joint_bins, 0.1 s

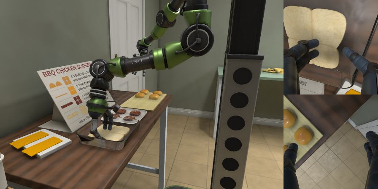R joints 40 43 24 16 -111 -9, 515 -479 140, 19 32 -93, 78 -62 -6, 126, tips 0 -75 146, 12 74 147, -12 74 147. L joints 14 -11 89 -27 -73 -97, 366 304 49, 0 -23 -97, 1 97 -23, 45, tips 0 32 145, 12 -30 147, -12 -30 147. Torso joints 845. Base. Camera -20 922 401, 33 -90 -27, -94 -34 0

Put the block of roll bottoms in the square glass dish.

128 128 128 128 128 128 255 128 128 128 128 128 128 128 128 128 137 128 134 138 124 115 100 128 128 128 128 128 128 128 128 128 128 128 128 128
